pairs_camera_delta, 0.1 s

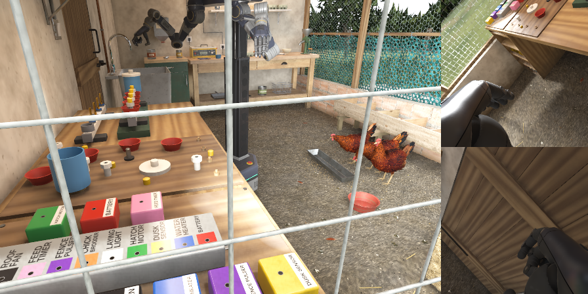R -550 -701 2002, 2 93 38, -88 20 -44, 29, tips 16 17 107, 16 77 107, 6 43 74, -10 40 66, -21 39 60. L 184 -465 1431, 2 93 38, 11 -38 92, 96, tips 15 12 123, 21 -106 124, 4 -106 125, -13 -107 122, -28 -104 102. Base. Camera 1221, -2 -93 -38

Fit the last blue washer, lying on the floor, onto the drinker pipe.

R: position x=-7 y=+4 z=+1 rotation rx=+0.0 ry=+0.1 rz=-0.4 grip=+1 thumb thumb_x=+0 thumb_y=+0 thumb_z=+0 index index_x=+0 index_y=+0 index_z=+0 middle middle_x=+0 middle_y=+1 middle_z=+1 ring ring_x=+0 ring_y=+0 ring_z=+1 little little_x=+1 little_y=+0 little_z=+0 | L: position x=-7 y=-1 z=+0 rotation rx=+0.0 ry=+0.2 rz=-0.3 | base forward=-11 left=-25 turn_left=+0.5
